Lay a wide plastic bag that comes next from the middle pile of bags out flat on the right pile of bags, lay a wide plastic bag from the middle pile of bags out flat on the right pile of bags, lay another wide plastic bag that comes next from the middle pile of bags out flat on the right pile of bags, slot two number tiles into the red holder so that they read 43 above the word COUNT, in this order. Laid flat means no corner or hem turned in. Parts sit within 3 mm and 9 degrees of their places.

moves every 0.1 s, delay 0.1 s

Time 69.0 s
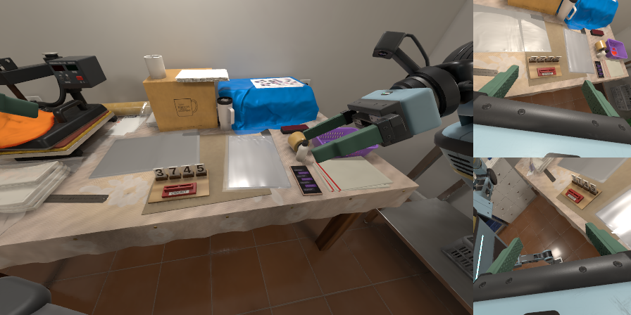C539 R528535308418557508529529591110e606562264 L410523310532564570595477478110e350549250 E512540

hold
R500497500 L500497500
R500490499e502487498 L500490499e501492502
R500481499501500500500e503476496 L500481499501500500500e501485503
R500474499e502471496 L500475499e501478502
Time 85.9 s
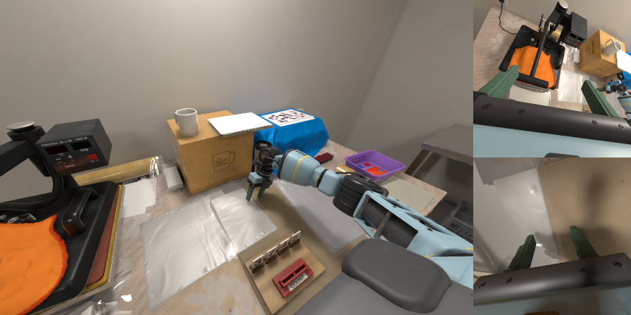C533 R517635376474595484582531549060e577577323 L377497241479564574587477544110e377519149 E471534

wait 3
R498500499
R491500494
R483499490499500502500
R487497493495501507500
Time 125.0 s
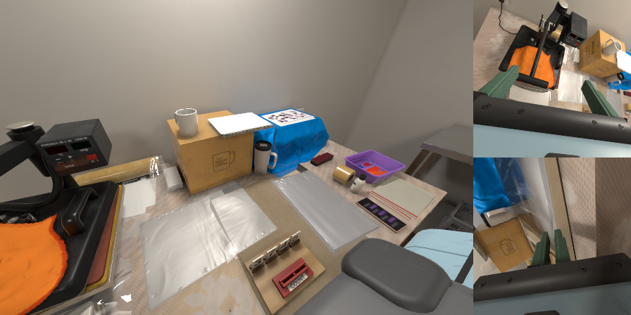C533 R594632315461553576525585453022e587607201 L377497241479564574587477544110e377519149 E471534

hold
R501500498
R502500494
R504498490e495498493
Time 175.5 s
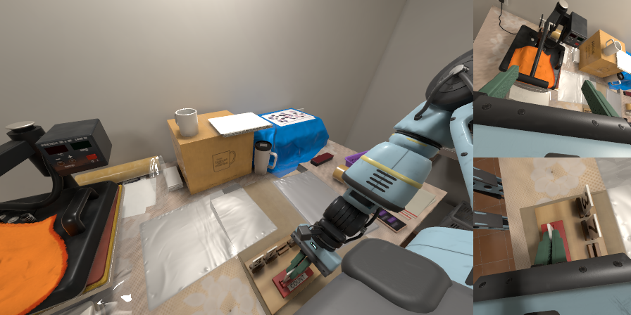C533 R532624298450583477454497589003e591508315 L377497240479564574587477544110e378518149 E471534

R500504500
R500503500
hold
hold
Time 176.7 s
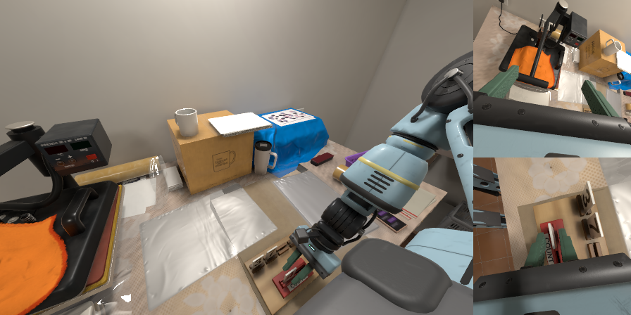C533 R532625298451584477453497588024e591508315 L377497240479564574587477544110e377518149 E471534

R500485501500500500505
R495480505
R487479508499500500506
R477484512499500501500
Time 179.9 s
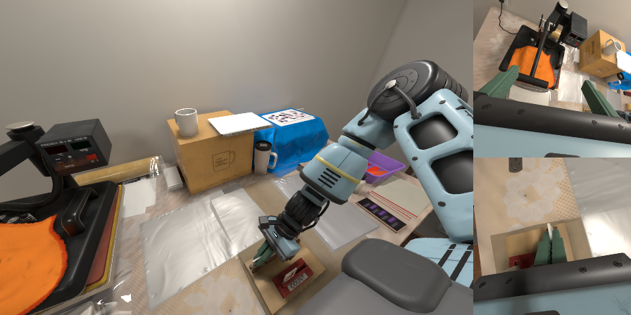C533 R511628307448582475454497589003e574514324 L377497240479564574587477544110e377518149 E471534

hold
hold
R500496500
R500491499
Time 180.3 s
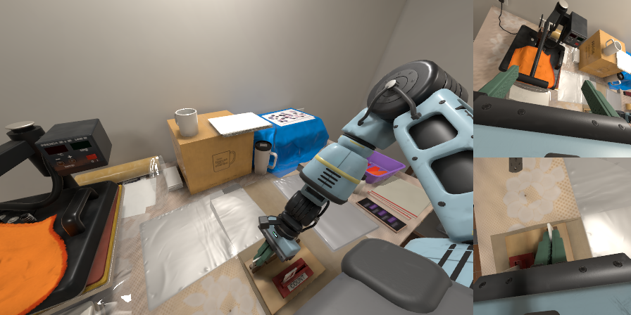C533 R511627307448582475454497589003e574514324 L377497240479564574587477544110e377518149 E471534

R502484497
R505479496
R511477493499500501500
R517478493499500502500
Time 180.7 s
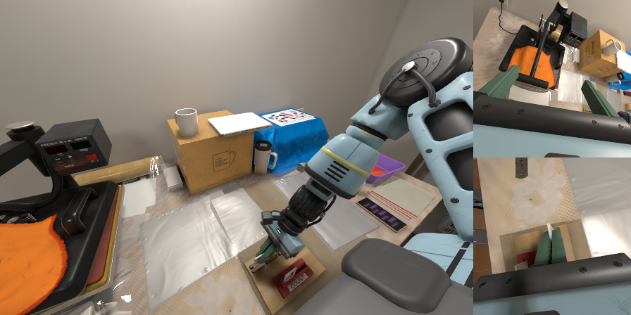C533 R513619305447581475454497589003e576505319 L377497241479564574587477544110e378518149 E471534

R525483497498500503500e519483484
R532489502498500503500e520488485
R536495505498500503500e521493487
R538498507498500504500
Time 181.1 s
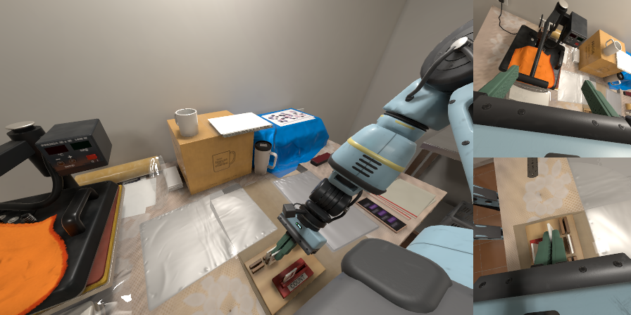C533 R527613306443578474455497589003e585499312 L377497241480564574587477544110e377519149 E471534

R536500504497500504500
R532502499497499504500
R524504494498499504500
R517505491498500503500
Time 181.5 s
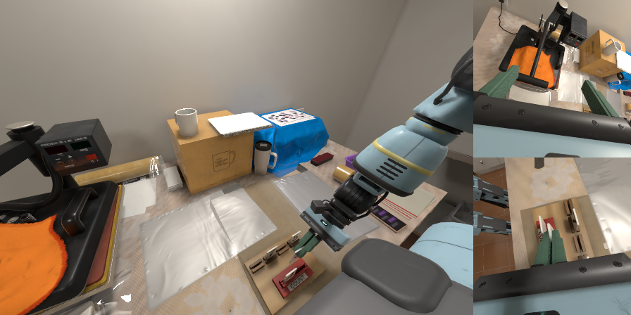C533 R540614305438573471454497589003e593500309 L377497240480564574587477544110e377518149 E471534

R509505492499500502500
R504504496
R501503498
hold
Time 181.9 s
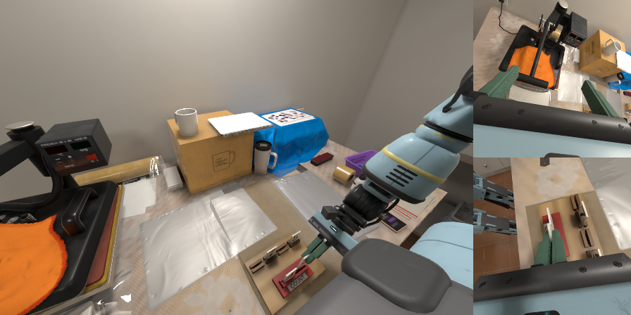C533 R543616303437572470454497589003e596503309 L377497240480564574587477544110e377518149 E471534

R500500500
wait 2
R500502501499500500500
R501505501499499499500
R501506501499499499500
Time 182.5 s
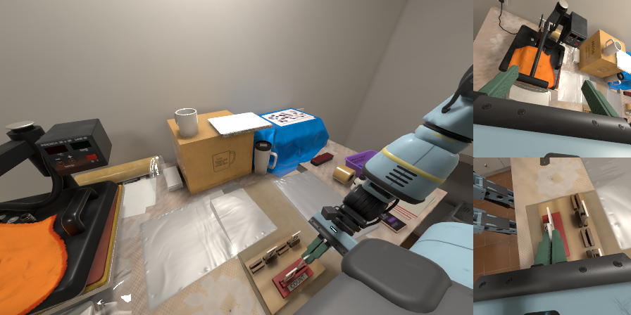C533 R543616303437572469454498589003e595503310 L377497240479564574587477544110e377518149 E471534

R501505502499499499500
R501505501499499499500
R500506501499499500500
R500506500
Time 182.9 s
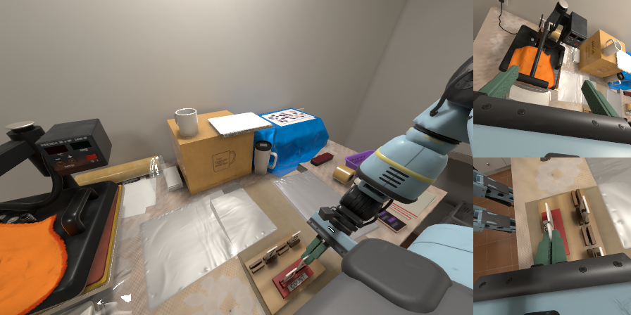C533 R544619304439572467453500588003e593506312 L377497240479564574587477544110e377518149 E471534

R500505500
R500504500
R501504500e495502504
R501504501501500499500e493501504
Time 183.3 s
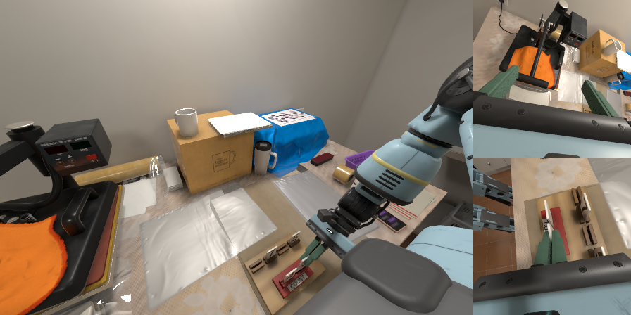C533 R544621304439572467452500588003e593507313 L377497240479564574587477544110e377518149 E471534

R500504500502500496500e493497502
R499503499504500493500e492493500
R498503499504500492500
R498504499504500493500
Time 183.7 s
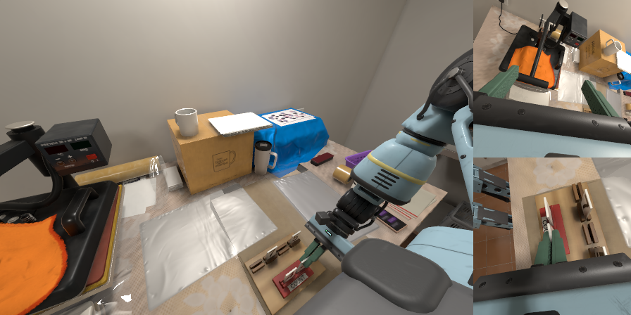C533 R543623304444577470452500588003e589505314 L377497240479564574587477544110e378518149 E471534

R499504499503500495500
R499504499502500497500
R499504500
R500504500
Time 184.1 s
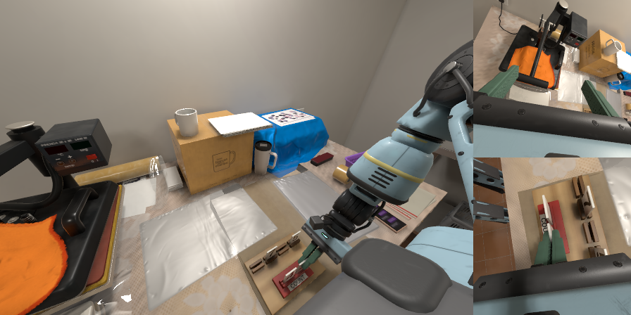C533 R543624303449582473452500588003e588505315 L377497241479564574587477544110e377519149 E471534

hold
hold
hold
hold
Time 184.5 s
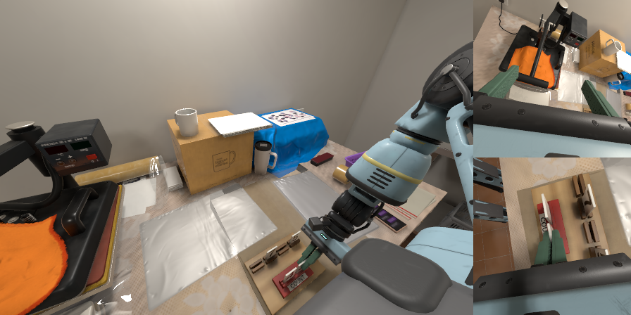C533 R543625303449582473452500588003e588506315 L377497241479564574587477544110e377519149 E471534

hold
hold
hold
hold
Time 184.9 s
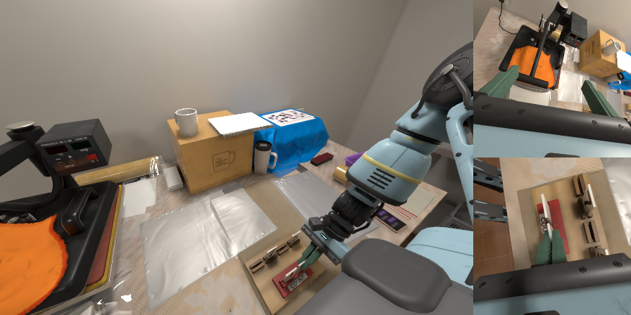C533 R543625303449582473452500588003e588506315 L377497241480564574587477544110e377519149 E471534

hold
hold
hold
hold
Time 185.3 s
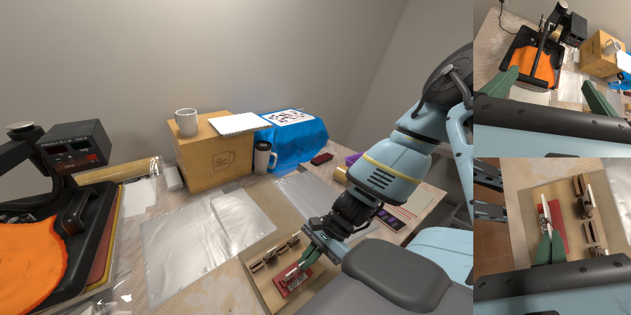C533 R543625303449582473452500588003e588506315 L377497241480564574587477544110e377519149 E471534

R500500500
hold
hold
hold
